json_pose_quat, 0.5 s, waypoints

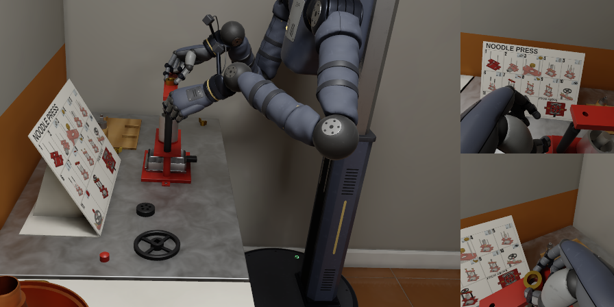R 455 -15 293, 44 48 -76, 74 -68 -1, 14, tips 16 27 124, 16 67 125, 6 46 63, -10 43 56, -22 42 50. L 441 141 252, 23 -63 -75, -94 -34 0, 18, tips 15 -24 124, 15 -70 125, 6 -43 74, -10 -40 66, -22 -39 59. Base. Camera 456 1421 738, -12 -90 -42, -99 9 9
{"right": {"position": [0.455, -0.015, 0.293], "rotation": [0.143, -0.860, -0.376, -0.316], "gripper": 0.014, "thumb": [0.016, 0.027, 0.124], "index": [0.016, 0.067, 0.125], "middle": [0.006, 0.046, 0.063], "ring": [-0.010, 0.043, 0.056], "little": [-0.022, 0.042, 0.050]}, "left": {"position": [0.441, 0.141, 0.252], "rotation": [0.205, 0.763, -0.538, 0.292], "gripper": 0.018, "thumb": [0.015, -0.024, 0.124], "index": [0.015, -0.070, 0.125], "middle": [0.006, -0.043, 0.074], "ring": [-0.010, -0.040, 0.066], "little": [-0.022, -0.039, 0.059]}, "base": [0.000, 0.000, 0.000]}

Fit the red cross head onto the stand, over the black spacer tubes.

{"right": {"position": [0.456, -0.016, 0.284], "rotation": [0.155, -0.851, -0.375, -0.332], "gripper": 0.000, "thumb": [0.019, 0.052, 0.116], "index": [0.019, 0.043, 0.117], "middle": [0.006, 0.045, 0.063], "ring": [-0.010, 0.042, 0.056]}, "left": {"position": [0.440, 0.141, 0.252], "little": [-0.021, -0.039, 0.059]}}
